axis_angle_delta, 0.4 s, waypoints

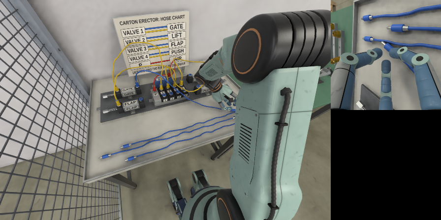R 345 -276 47, -36 -64 -68, 34 59 -73, 15, tips 0 -16 147, 13 8 147, -13 8 147. Base. Head -17 53. Camera 52 188 553, 58 -18 -80, -29 -96 0

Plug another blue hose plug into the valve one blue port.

position: -0.4 -0.8 -1.8; rotation: 0.00 0.00 1.00 4.8; gripper: 1.5; thumb: 0.0 0.0 0.0; index: 0.0 0.0 0.0; middle: 0.0 0.0 0.0
base: 0.0 0.0 0.0
